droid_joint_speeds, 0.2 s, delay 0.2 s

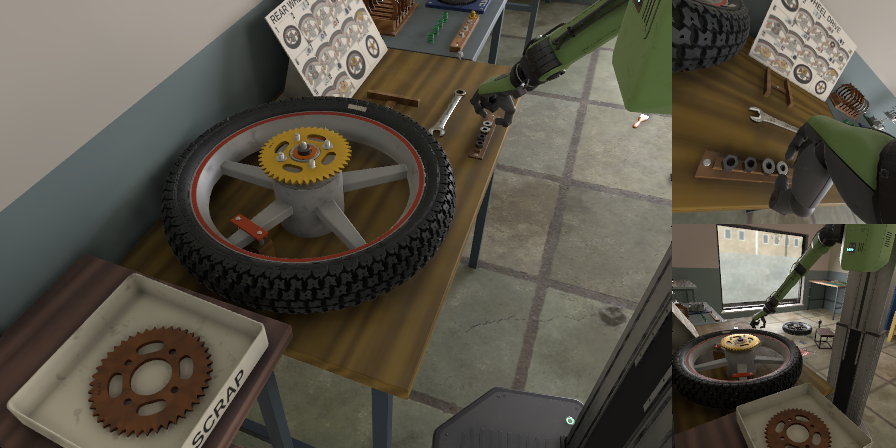R joints -40 51 73 -16 76, 197 -583 39, -5 -6 -100, 79 -61 0, 13, tips 18 27 106, 17 67 107, 6 44 74, -10 40 66. Torso joints 896. Base. Camera 287 535 777, 19 -69 -70, -98 -21 -6

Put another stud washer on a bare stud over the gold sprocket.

[0.00, 0.00, 0.01, -0.01, 0.00, 0.86, 0.000, 0.000, 0.000, 0.000, 0.000, 0.000, 0.000, 0.000, 0.000, 0.000, 0.000, 0.000, 0.000, 0.000, 0.000, 0.00]
